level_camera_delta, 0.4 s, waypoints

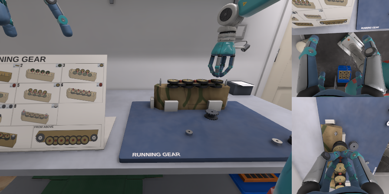R 313 94 520, 0 100 -1, -70 -1 -72, 7, tips 0 -9 123, 9 0 123, 0 12 123, -12 0 122. L -193 -34 190, 0 100 0, 73 0 68, 126, tips 0 73 123, 73 0 123, 0 -73 123, -73 0 123. Base. Head -43 21. Camera 1078, 0 36 93, 100 0 0

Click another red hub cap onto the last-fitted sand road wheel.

R500503500500500500493t500506497i494501497m499488494r509501495 L500500500 B500500500
